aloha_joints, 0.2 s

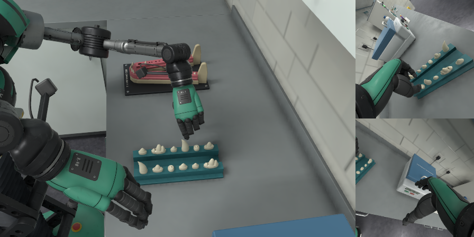R joints 69 70 -32 123 -105 98 -138, 427 -278 323, 0 0 -100, 100 0 0, 96, tips 15 -12 123, 21 106 124, 4 106 125, -13 107 122, -28 104 102. L joints 58 31 -46 85 76 -75 -46, 555 83 114, 17 3 -98, -17 99 0, 12, tips 16 -28 124, 16 -66 125, 6 -44 74, -10 -40 66, -21 -39 60. Torso joints 329. Camera 537 -549 800, -1 70 -71, 100 4 3
[1.016, 0.543, -0.807, 1.486, 1.327, -1.308, -0.807, 0.12, 0.016, -0.028, 0.124, 0.016, -0.066, 0.125, 0.006, -0.044, 0.074, -0.010, -0.040, 0.066, -0.021, -0.039, 0.060, 1.208, 1.225, -0.559, 2.148, -1.834, 1.718, -2.406, 1.00, 0.015, -0.012, 0.123, 0.021, 0.106, 0.124, 0.004, 0.106, 0.125, -0.013, 0.107, 0.122, -0.028, 0.104, 0.102, 0.329]

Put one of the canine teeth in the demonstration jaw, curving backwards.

[1.014, 0.545, -0.807, 1.490, 1.325, -1.307, -0.804, 0.12, 0.015, -0.028, 0.124, 0.015, -0.066, 0.126, 0.006, -0.044, 0.075, -0.011, -0.040, 0.066, -0.021, -0.039, 0.060, 1.207, 1.225, -0.559, 2.148, -1.834, 1.718, -2.406, 1.00, 0.015, -0.012, 0.123, 0.021, 0.106, 0.124, 0.004, 0.106, 0.125, -0.013, 0.107, 0.122, -0.028, 0.104, 0.102, 0.329]
